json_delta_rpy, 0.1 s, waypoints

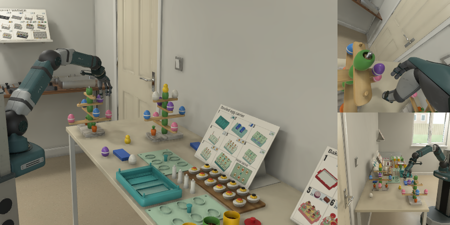R 769 122 236, 3 -2 -100, 98 19 3, 50, tips 15 14 125, 21 79 126, 4 79 125. Base. Camera -874 -1319 745, 82 50 -27, 53 -85 3

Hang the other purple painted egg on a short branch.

{"arm": {"position": {"x": -36.5, "y": -35.2, "z": -20.5}, "rotation": {"roll": -2.6, "pitch": -1.0, "yaw": 1.4}, "grip": 0.53, "thumb": {"thumb_x": 0.1, "thumb_y": -0.2, "thumb_z": 0.0}, "index": {"index_x": 0.0, "index_y": -0.1, "index_z": 0.0}, "middle": {"middle_x": 0.1, "middle_y": 0.3, "middle_z": 0.0}}}
